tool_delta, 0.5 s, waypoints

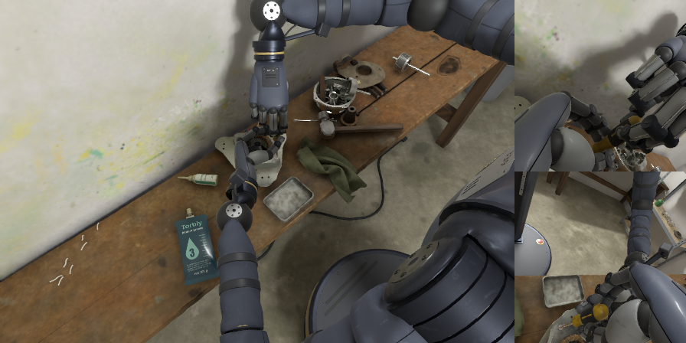R 24 591 492, 0 100 0, 1 0 -100, 24, tips 15 27 124, 24 66 125, 6 66 125, -10 40 66, -21 39 60. L 18 634 490, 77 8 64, 64 0 -77, 14, tips 15 -30 124, 24 -59 125, 6 -59 125, -10 -42 56, -22 -41 51. Base. Camera 783, -3 85 53, 100 3 0

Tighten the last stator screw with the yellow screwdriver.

R500500500500500500491t500502500i500494500m500492500r500500500l500500500 L500500500500500500486t500489497i499506498m500506498r500500500l500500500 B500500500
